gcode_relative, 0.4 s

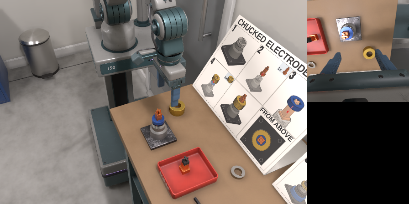R 568 39 151, 1 0 -100, -100 -9 -1, 82. Base. Camera 1122 -184 712, -67 22 -71, 31 95 -1

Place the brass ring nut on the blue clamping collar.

G91 G1 X-39.3 Y47.9 Z-41.9
